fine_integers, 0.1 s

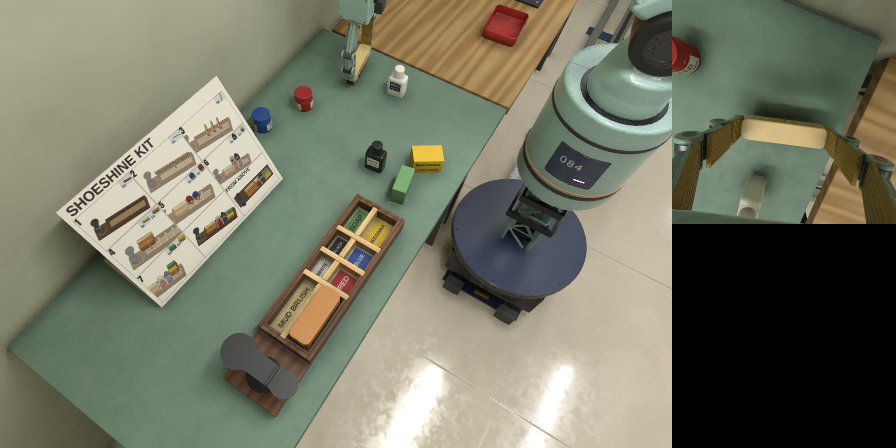R 146 -652 871, 0 0 -100, -98 -21 0, 129. Camera 1062 -119 1814, -40 -27 -88, -55 83 0
14624,-65166,87099,24400,-19725,0,12872

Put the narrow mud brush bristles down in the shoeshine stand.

14665,-65141,87392,24396,-19716,7,11775
